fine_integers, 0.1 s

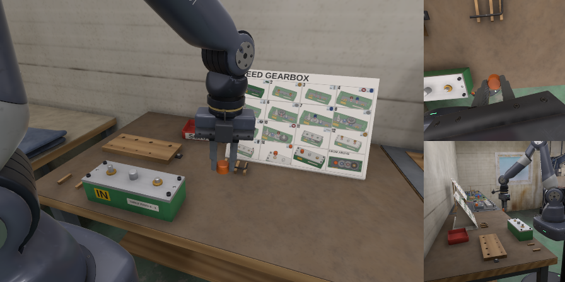R 355 -195 129, 1 -1 -100, 19 -98 1, 27. Base. Camera -19 -273 394, 85 24 -48, 28 -96 2
35517,-19520,12940,31181,3060,117,2672,0,0,0

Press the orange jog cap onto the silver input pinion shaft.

34852,-14269,13752,31139,4164,139,0,-8,1,2
